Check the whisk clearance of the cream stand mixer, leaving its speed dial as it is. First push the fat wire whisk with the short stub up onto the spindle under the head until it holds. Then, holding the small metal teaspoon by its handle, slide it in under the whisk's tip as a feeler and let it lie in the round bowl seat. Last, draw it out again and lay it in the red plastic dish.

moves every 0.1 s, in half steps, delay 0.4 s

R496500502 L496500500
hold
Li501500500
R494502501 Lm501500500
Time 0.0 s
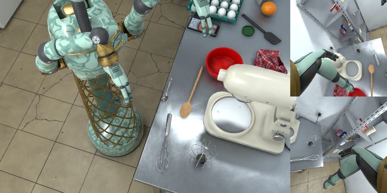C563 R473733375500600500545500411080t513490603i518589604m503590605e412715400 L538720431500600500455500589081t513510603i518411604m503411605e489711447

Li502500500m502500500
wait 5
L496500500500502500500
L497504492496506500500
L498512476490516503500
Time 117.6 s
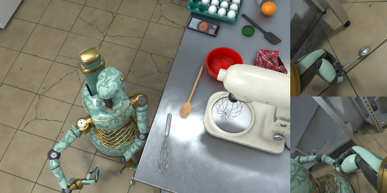C563 R413965363538505592589526462000t512534604i518540605m503541605e356937378 L462999383483598509404481522000t515472591i516456592m505467562e478973420

hold
L500498500500500500500
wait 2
L500500502
hold
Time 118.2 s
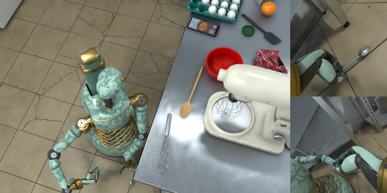C563 R413965363538505592589526462000t512534604i518540605m503541605e356937378 L462999382483598509404481522000t515472591i516456592m505467562e478973420

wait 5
Ri500501500
hold
hold
R500498502 L500498500
R500494502 L500494500
R500486502e502488498 L500486500e496488500
R500480502e504478498 L500480502e494480503
R500474502e504474496 L500474502e494474503
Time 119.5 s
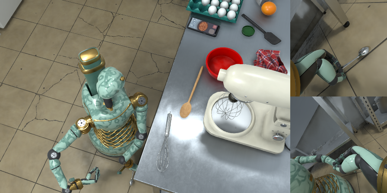C563 R413965363538505592589526462000t512534604i518540605m503541605e356937378 L462999382483598509404481522000t515472591i516456592m505467562e478973420

R500468502e504470498 L502468502e498468500
R500462502e504464498 L502462502e498462500
R502456502e504458498 L500456502e498458500
R502452502e502456498 L500452502e500456498
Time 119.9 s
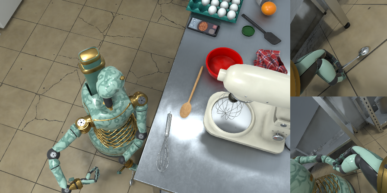C563 R413962363538505592589526462000t512534604i518540605m503541605e356933378 L461999382482598509404481522000t515472591i516456592m505467562e477969420

R500446502e500456500 L500446500e506454495
R500450502e500458500 L500448500e506456497
R500458502e502460498 L500458502e498460500
R500458502e502460498 L500458502e496458500
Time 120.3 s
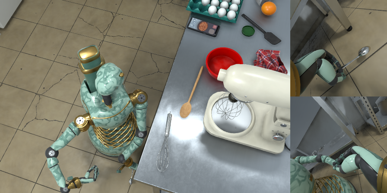C563 R413953363538505592589526462000t512534604i518540605m503541605e356924378 L461999382482598509404481522000t515472591i516456592m505467562e478960420

R500456502e504458498 L500456502e496458500
R500454504e502456498 L500454502e498456500
R500454504e502456498 L500456502e498456498
R500458502e504460498 L502458502e496458498
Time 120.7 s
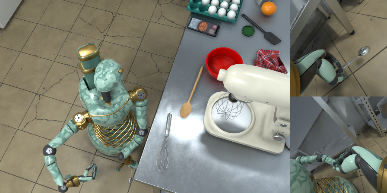C563 R413942363538505592589526462000t512534604i518540605m503541605e355915378 L462999382483598509404481522000t515472591i516456592m505467562e479951419

R500458502e504460496 L500458502e496458500
R500456502t500503499e504458498 L500456502e496458500
R500454502e504456498 L500454502e498456498
R500458502e504458496 L500456502e496458498
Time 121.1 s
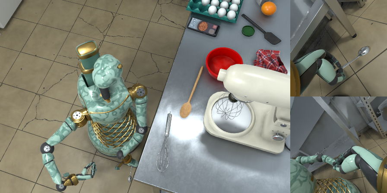C563 R413932364538505592589526462000t512534604i518540605m503541605e355905378 L462999382483598509404481522000t515472591i516456592m505467562e479941419

R502460502e504460496 L500460500e494460501
R502460502e504460496 L500460502e494460501
R500456504e504458498 L502456502e496458500
R500454504e502456498 L502454502e498456498
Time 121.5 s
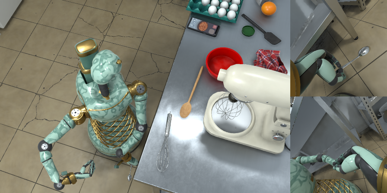C563 R413923363538505592589526462000t511534604i518540605m503541605e355896378 L462999382483598509404481522000t515472591i516456592m505467562e479931419

R500456502i500501500e504458498 L500456502e496458498
R500456502e504458498 L500456502e496458498
R500458502e504458496 L500458502e496458500
R500456504e504458498 L502456502e496458498
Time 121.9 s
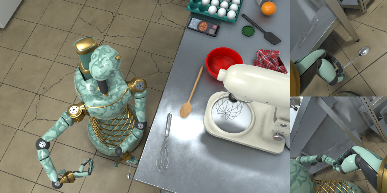C563 R413914363538505592589526462000t511534604i518540605m503541605e355886378 L462999382483598509404481522000t515472591i516456592m505467562e479922419

R502454504e504458498 L500454502e498456498
R502458502e504460496 L500458502e494458499
R500458502e504460496 L500458502e494460501
R500456502e504458498 L500456502e496458500
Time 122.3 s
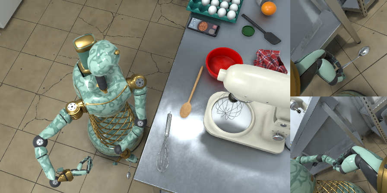C563 R413904363538505592589526462000t511534604i518540605m503541605e355877378 L462990382483598509404481522000t515472591i516456592m505467562e479913419

R500456504e504458498 L502456502e496458498
R500456504e504458498 L502456502e498456498
R500456504e504458496 L500458502e496458498
R500460502e504460496 L500460502e494460501
